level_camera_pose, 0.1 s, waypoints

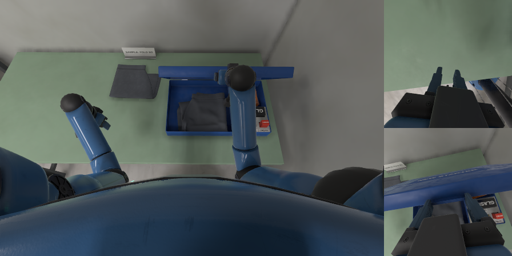R 143 559 483, 0 74 67, 100 0 -1, 80. L -423 751 351, 0 100 9, 94 3 -35, 30. Base. Head 0 66. Camera 912, 0 91 41, 100 0 0
R536640371500574567600500499080 L394688338500600509594503465030 B500500500 E500500

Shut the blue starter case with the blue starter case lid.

R536641369501576565600500499071 L394688338500600509593503463030 E501499
